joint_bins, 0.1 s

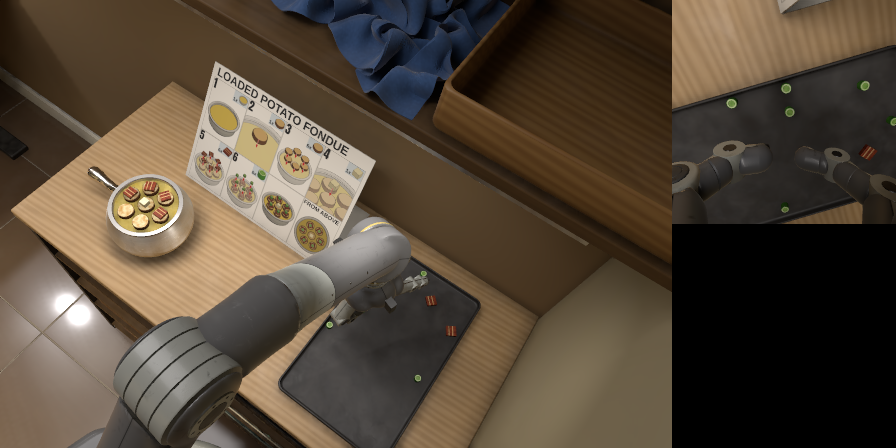R joints -10 29 -1 95 -16 60 -5, 648 90 893, 9 0 -100, 100 -3 9, 19, tips 0 -23 158, 30 125 157, 0 20 161, -30 125 157. Torso joints 648. Base. Camera 285 -141 1923, 36 35 -87, 79 -61 8

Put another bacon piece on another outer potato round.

129 142 123 108 129 137 138 32 128 128 128 128 128 128 128 128 128 128 128 128 128 128 128 128
